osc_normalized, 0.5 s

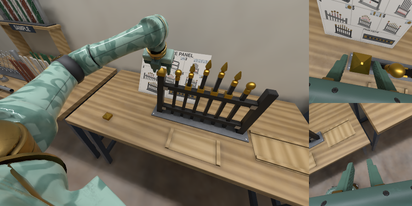R 408 -462 394, 50 0 -86, 0 -100 0, 28. L 606 310 275, 48 13 -87, 26 -97 0, 56. Base. Head 35 44. Camera 179 48 552, 59 42 -69, 58 -82 0

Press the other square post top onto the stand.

[0.000, 0.000, 0.000, 0.000, 0.000, 0.000, 0.49, -0.169, -0.038, 0.066, 0.000, 0.000, 0.000, -0.07, 0.000, 0.000, 0.000, 0.000, 0.000]
